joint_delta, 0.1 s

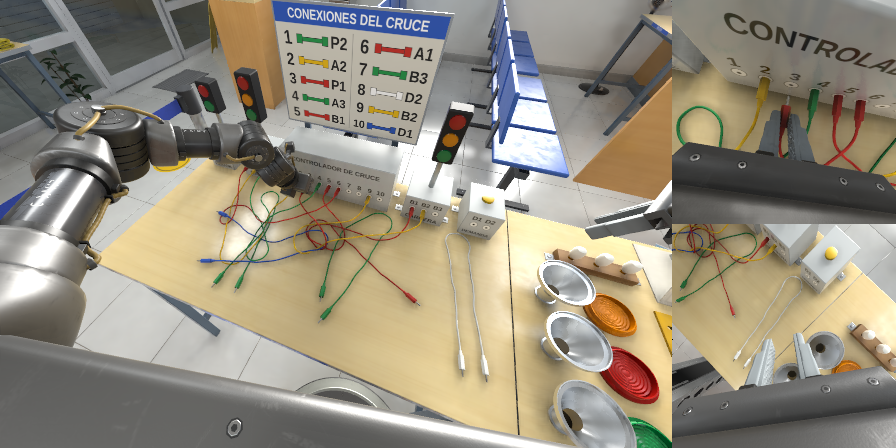R joints 143 71 -124 127 -68 18 -76, 441 -374 297, 30 30 -91, 71 -71 0, 26. L joints 87 30 -109 85 -43 -23 -52, 689 210 60, 54 -12 -83, -21 -98 1, 12. Torso joints 727. Base. Camera 125 12 617, 62 10 -78, 16 -99 0

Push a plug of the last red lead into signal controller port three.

R500500500499500500499500 L501486501479493505502488
